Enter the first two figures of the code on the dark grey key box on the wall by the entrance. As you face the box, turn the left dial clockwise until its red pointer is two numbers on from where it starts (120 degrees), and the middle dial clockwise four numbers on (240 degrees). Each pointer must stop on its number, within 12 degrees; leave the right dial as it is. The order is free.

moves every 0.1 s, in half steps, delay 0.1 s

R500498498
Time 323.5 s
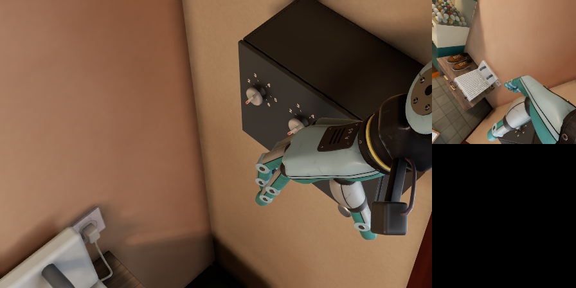C553 R516668350500600500410500543096t515488623i521606624m504606625r487607622l472604602e558601249

R500500500500498498500t500503501i500497501m500496500r500496500l500497501
R496504504500492494500t500507501i500493501m500493500r500493500l500495503
R490510512498484484500t500510501i500490501m500490500r500491500l500493504
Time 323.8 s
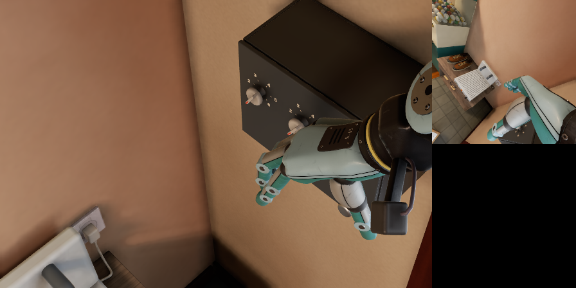C553 R516668350500600500410500543096t515489623i521605624m504605625r487605622l472603603e558601249

R484516520496474474500t500510500i500490500m500490500r500490500
R475524530495460462500t500510500i500491500m500490500r500490500l501494503
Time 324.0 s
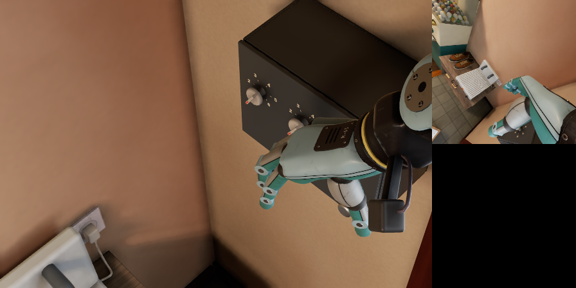C553 R516669351503600500408503540088t515495624i521598626m504599625r488599622l472599605e558601251

R467534537493448452500t500510500i500490500m500490500r500489500l501493503
R459542543491440446500t500511500i500490500m500489500r500489500l500491502
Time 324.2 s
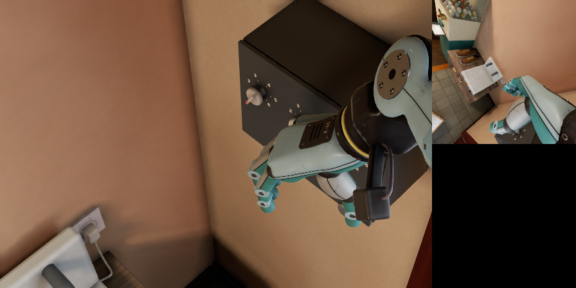C553 R514671353513599499406513531075t515502624i521591626m504592625r488592622l472596607e556601257

R455544545491436442500t500511500i500490500m500489500r500489500l500491501
R453546547491434440500t500511500i500490500m500489500r500490500l500491500
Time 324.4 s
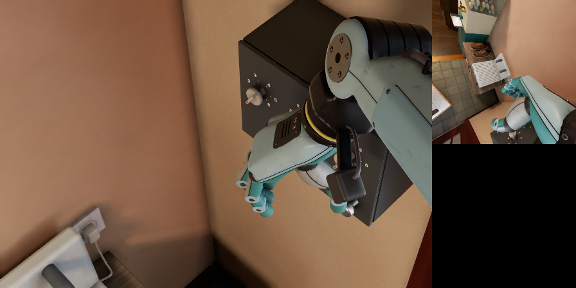C553 R512674357528596500405528514062t515508624i521585626m504585625r488585622l473589609e552602267

R451544549491432438500t500505500i500497500m500499500r500495500l500493500
R451544551489434436500t501519497i500490499m500495499r500496500l500493500
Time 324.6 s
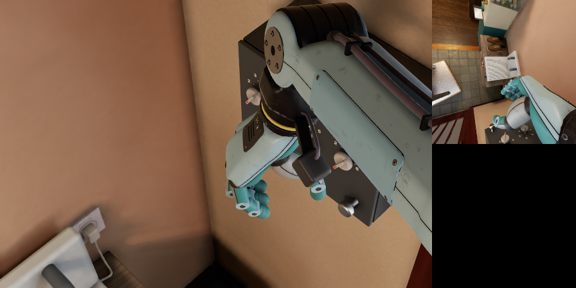C553 R508679362548588506413548491045t515517624i521577626m504577625r488577622l473582609e543606282

R451544553489434436500t500499500i500497500m500497500l500498500
R453544557489436436500t500498500l500498500
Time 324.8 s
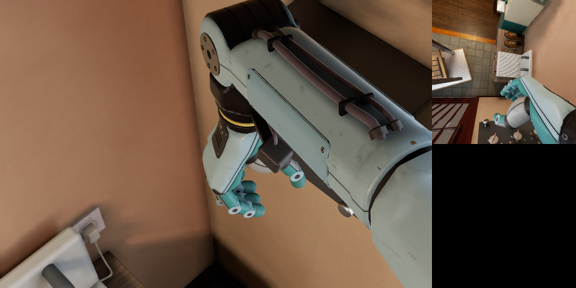C553 R505681366558580512423559477040t515521624i521575625m504577625r488576622l473578609e540608287

R455542559489436434500
R457540563487438432500
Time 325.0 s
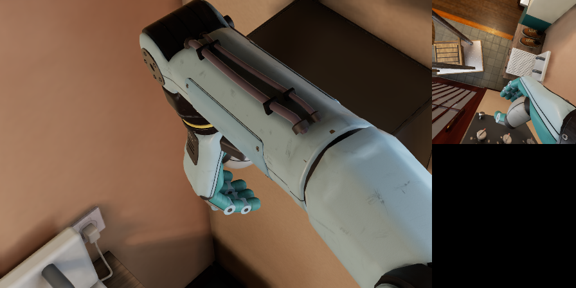C553 R501685371569569522441571462038t515521624i521573625m504574625r488575622l473578609e532613296

R459538567485440430500
R463536571485444430500
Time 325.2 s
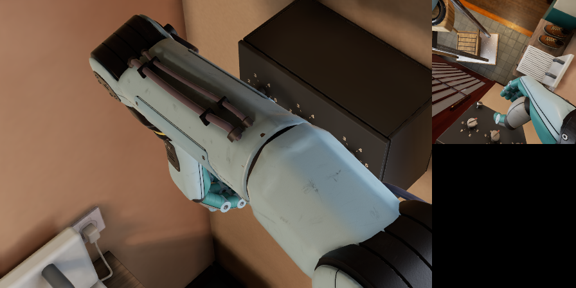C553 R497689379577552535470580448039t515519624i521573626m504574625r488574622l472577609e518623306

R467534573483446428500
R473532576481450426500
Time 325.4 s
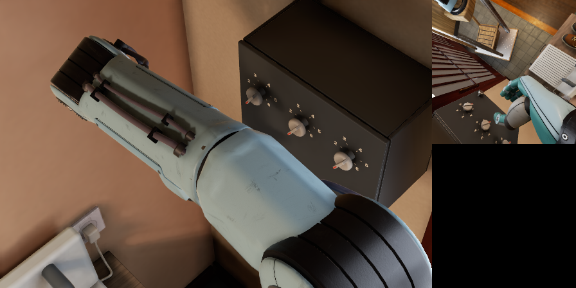C553 R494691386580538546496581441039t515519624i521574626m504574625r488574622l472577609e510631312

R479530578479454424500
R485526574481462428500
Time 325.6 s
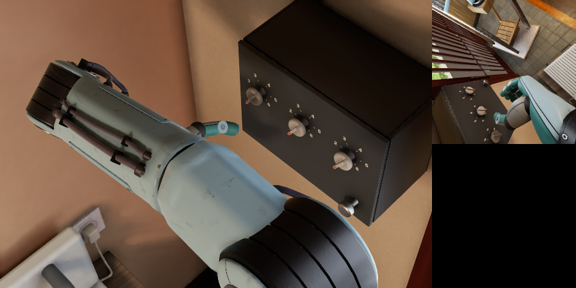C553 R493693391580527554515577438039t515519624i521574626m504574625r488574622l473577609e506635314

R493520566483472438500
R497514550487480452500
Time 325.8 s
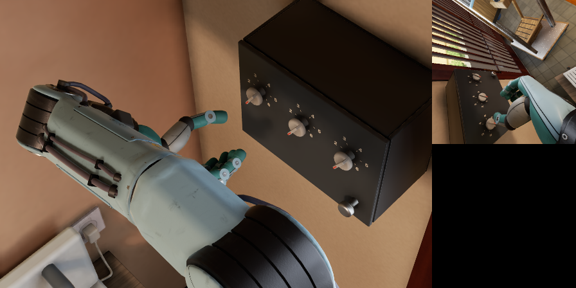C553 R490696399576511564543565437039t515519624i521574626m504574625r488574622l472577609e496648319

R499508534491486466500
R502504518494492478500
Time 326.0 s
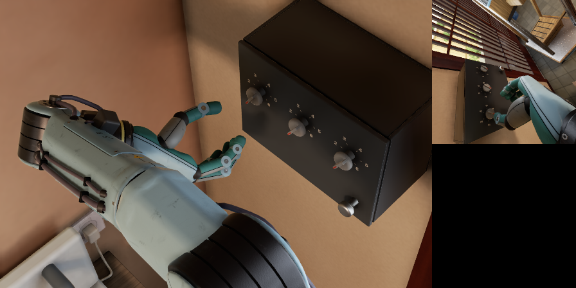C553 R490697404574504567555555437039t515519624i521574626m504574625r488574622l472577609e494653321

hold
hold
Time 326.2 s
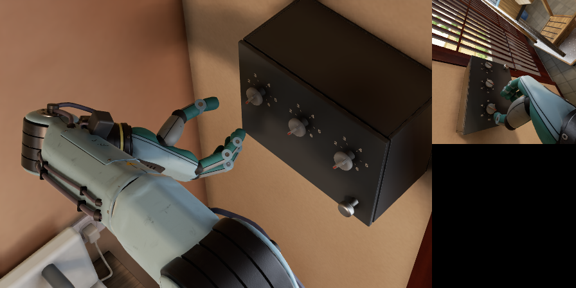C553 R490697406573501569559551437039t515519624i521574626m504574625r488574622l472577609e493654321

hold
hold
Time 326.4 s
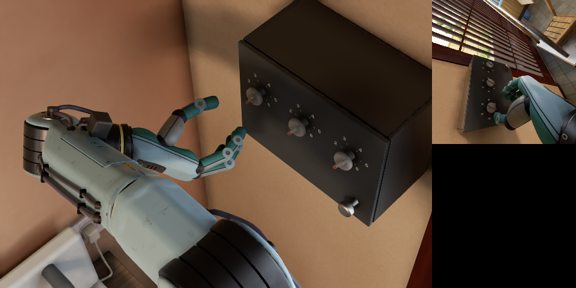C553 R490697406572500569560550438039t515519624i521574626m504574625r488574622l472577609e493655321

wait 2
R504494496
hold
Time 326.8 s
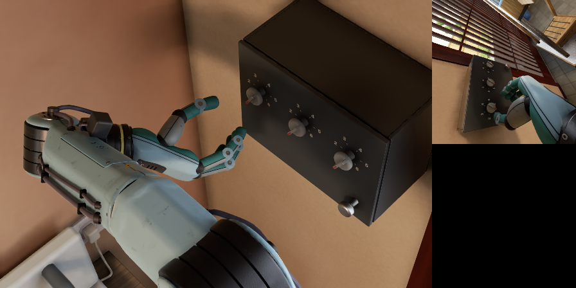C553 R490697406572500569560550438039t515519624i521574626m504574625r488574622l472577609e493655321

hold
hold
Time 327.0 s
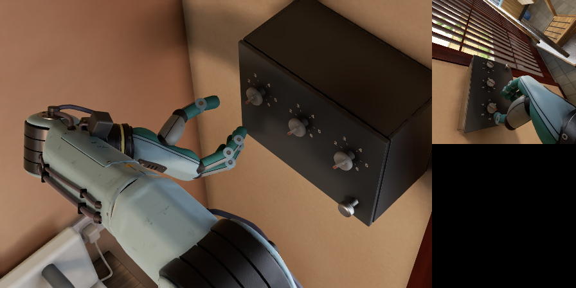C553 R490697406572500569560550438039t515519624i521574626m504574625r488574622l472577609e493654321

hold
R510498504
R520498512
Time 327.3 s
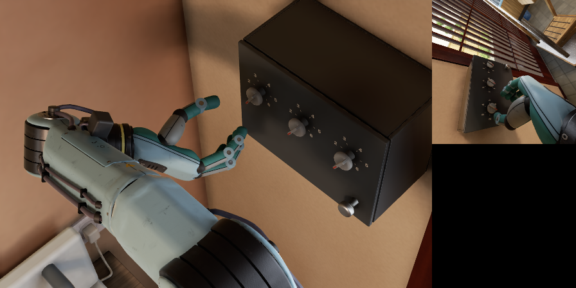C553 R490697406572500569560550438039t515519624i521574626m504574625r488574622l472577609e493654321

R534498527
R541496535
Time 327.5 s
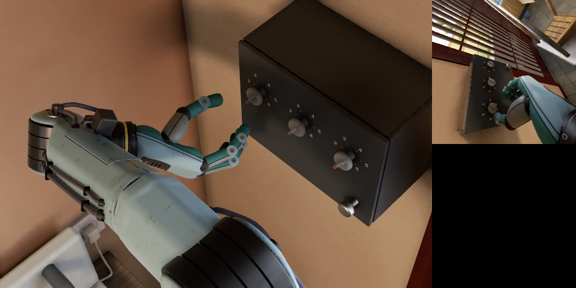C553 R493697408572500569560550438039t515519624i521574626m504574625r488574622l472577609e494654322

R543496537
R539496533i500497500m500498500r500498500l500498500
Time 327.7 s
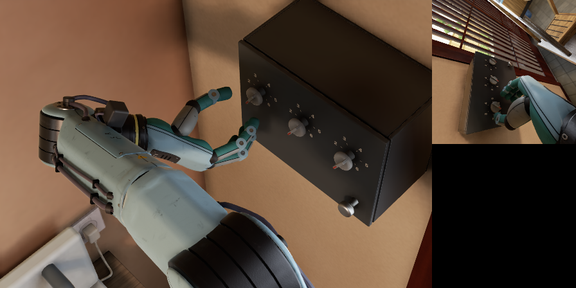C553 R496697411572500569560550437039t515519624i521574626m504574625r488574622l472577609e495655324

R530498525t500504500i500494500m500495500r500494500l500495500
R520498516t500507501i500491500m500492500r500491500l500492500
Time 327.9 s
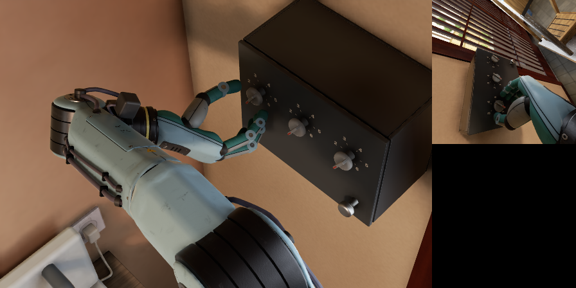C553 R499697414572500569560550437036t515520624i521571626m504572625r488572622l472574609e497655325

Rt500510500i500490500m500490500r500490500l500490500
Rt500511500i500494500m500489500r500490500l500489500
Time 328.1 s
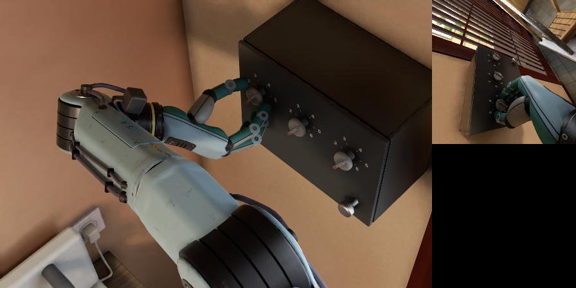C553 R500697415572500569560550437025t515526625i521565626m504566625r488565622l472568609e497655325

Rt500503500i500499499m500495500r500494500l500495500
Rt500502499i500495498m500500499r500495500l500495500
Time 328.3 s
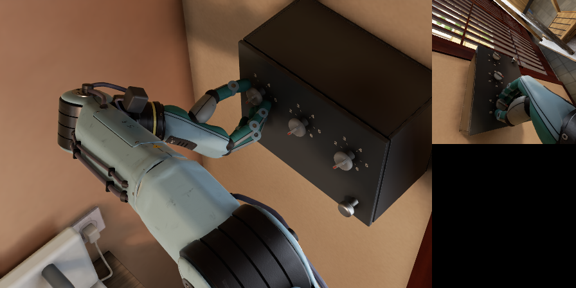C553 R500697415572500569560550438022t515526625i521565626m504562626r488560622l472562609e497655325

Rt501509497i500491498m500498498r500496500l500496500
Rt501517495i499488497m500496498
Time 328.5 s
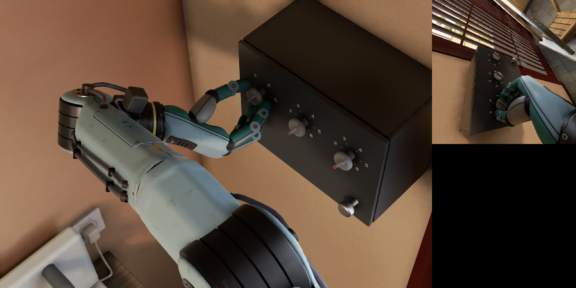C553 R500697415572500569560550438022t515526624i521564626m504563625r488557622l472560609e497655325

R502496498506500506500t502522493i499486496m500494498
R502496498516500516500t501515496i499489497m500496499
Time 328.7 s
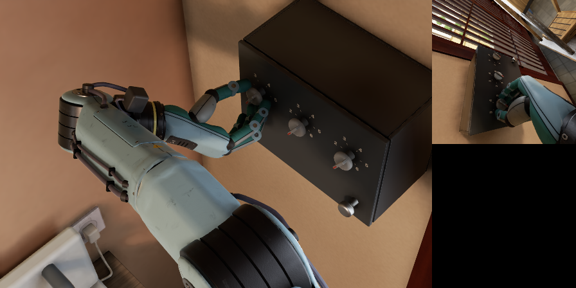C553 R500697415572500569560550438021t515527624i521564626m504562625r488556622l472558609e497655325

R502496498535500535500
R502498496559500557500t502514497
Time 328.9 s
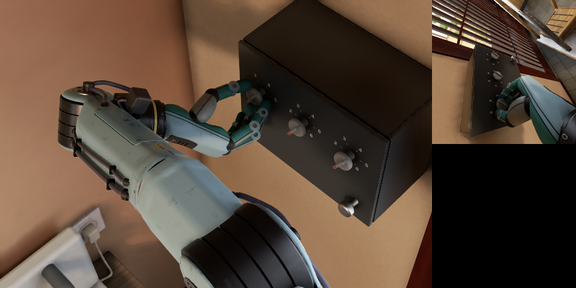C553 R500697415572500569556560442020t514528624i521564626m504562625r488556622l472558609e498653324

R502496496579500575500t503515496e557402455
R502496496590500588500t505517495i499488496m501495498
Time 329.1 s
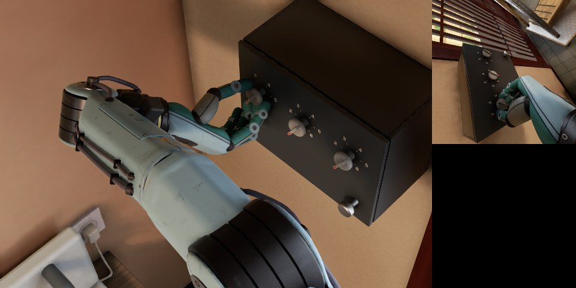C553 R500697415572499569547575452020t512528624i522564626m504562625r488556622l472558609e500650323

R502496496594500594500t508519495i499487496
R500496494596498598500t510519495
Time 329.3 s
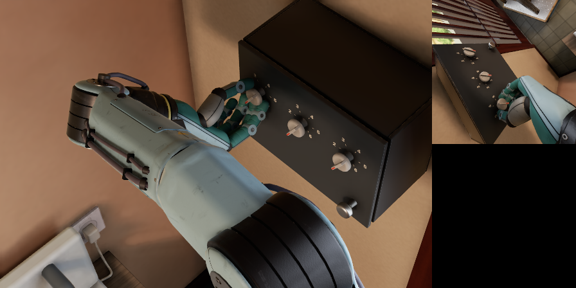C553 R501697416572498569519596482018t510529624i522563626m504561625r488556622l472558609e507636316

R500496492592498594500
R500498492584498586500i499487496m500495498
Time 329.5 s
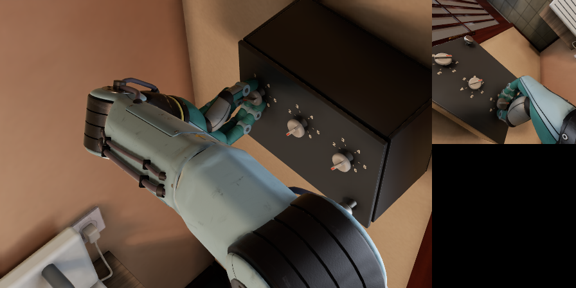C553 R501696416573498569493599510018t512530624i522563626m504562625r488556622l472558609e511628309

R502500492577498577500
R502500492569498571500
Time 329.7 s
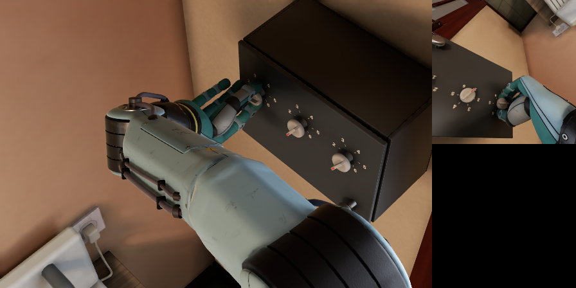C553 R501696416573499568471590533018t512530624i522563626m504561625r488556622l472558609e513624303

R500500492563498565500t509518494
R500500492561498561500
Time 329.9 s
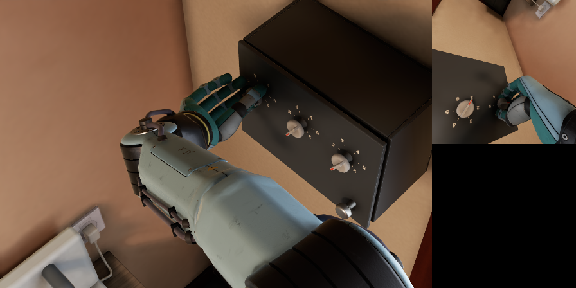C553 R501696416573500568455575549016t514531624i522562626m504562625r488556622l472558609e513621299

R496500492555498553500e496492482
R496500492545498543500
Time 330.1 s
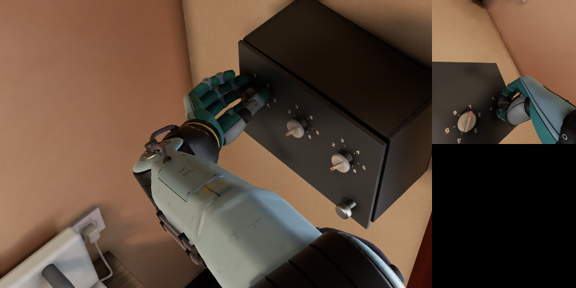C553 R502697416573500568444557560014t518532623i522562626m504562625r488556622l472558609e512621297

R492496494531496529500t502516495i499486495m500492497
R492496494518498516500r500499500l500498500
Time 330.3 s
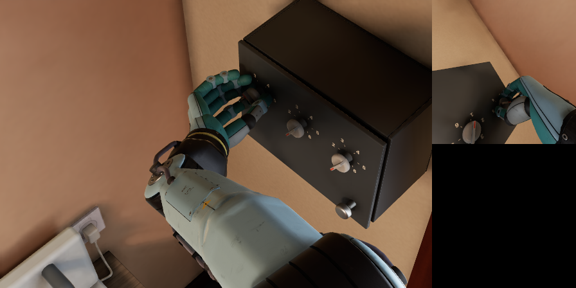C553 R502697416573501568439545565012t520534623i522561625m504561625r488556622l472558609e512620297

Rt499514496i498487496
hold
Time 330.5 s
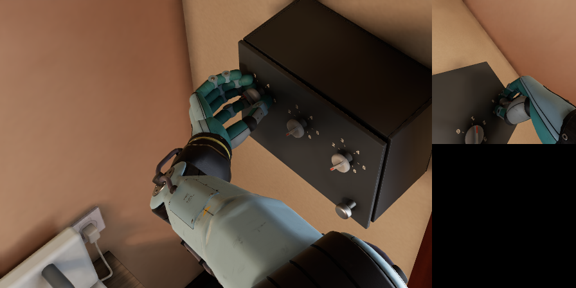C553 R502697416573501568437541566011t519534623i522560625m504560625r488555622l472557609e512620297

R490494492
R490492492502498498500
R490492492504498500500t499515495i500488496
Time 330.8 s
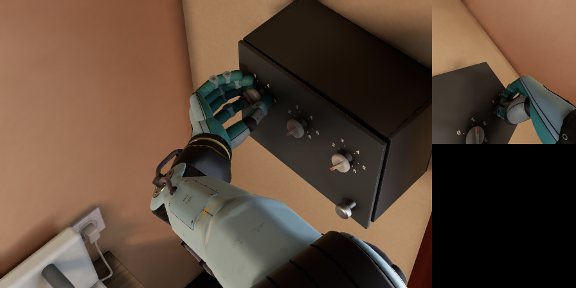C553 R502697416573501568437541566012t518533623i521560626m504560625r488555622l472556609e512621297

R490492494510498506500
R490492494520498516500
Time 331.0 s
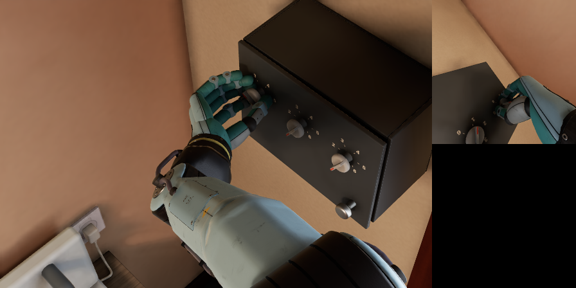C553 R502697416573501568437541566012t518533623i521560626m504560625r488555622l472556609e512621297

R490494492535498531500
R492492492547498543500t498514495
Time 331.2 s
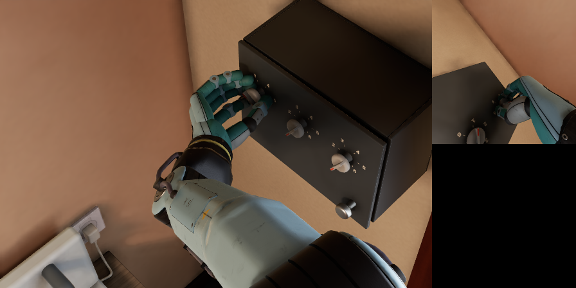C553 R502697416573501568436536568012t518533623i522560626m504560625r488555622l472556609e512621297

R490492492555498551500
R490492492555498549500
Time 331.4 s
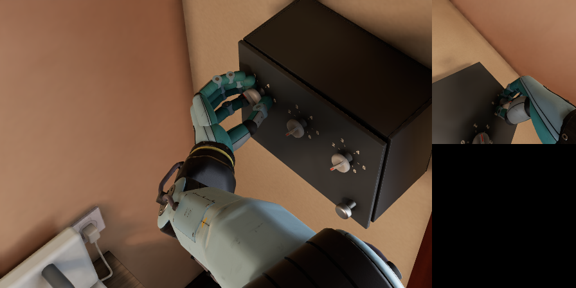C553 R502697416573501568432515572012t517534623i522560626m504561626r488555622l472556609e511622300

R492490492547498541500
R492490492533498529500m501491496
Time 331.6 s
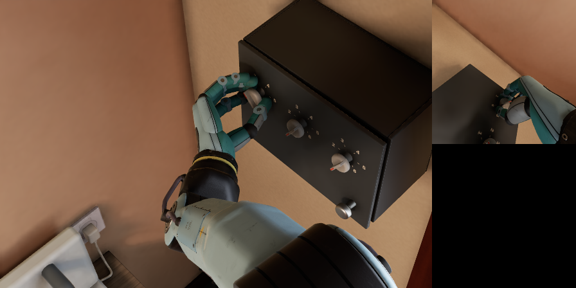C553 R502698416573501569432494573012t517534623i522560626m504561626r488555622l472556609e509625302

hold
R492490492512498506500
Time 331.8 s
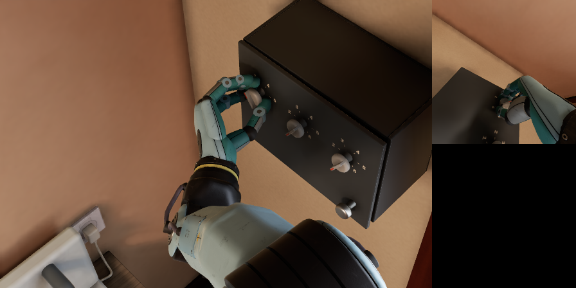C553 R502698416572501569432482571012t517534623i522560626m504561626r488555622l472556609e508626303

hold
hold
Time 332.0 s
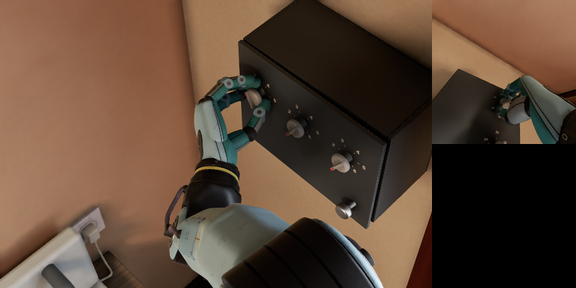C553 R502698416572501569432480571012t517534623i522560626m505560625r488555622l472556609e508626303

R492490490502500498500
hold
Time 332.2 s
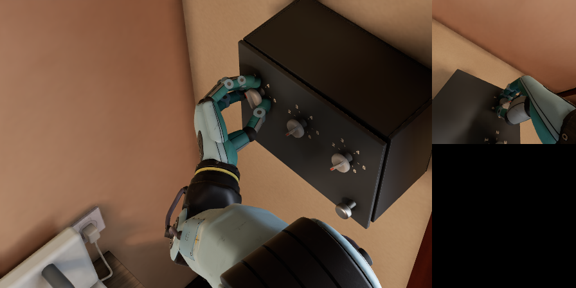C553 R502698416572501569432479571011t517534623i522560626m505560625r488555622l472556609e508626304

Rt497513495m500493496
R502496496500500500500
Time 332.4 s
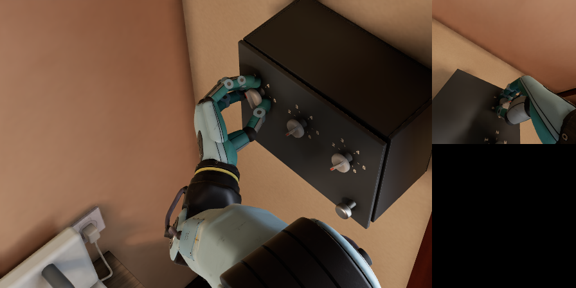C553 R502698416572501569433479571011t517534623i522560626m505560625r488555622l472556609e508626303

hold
hold
hold
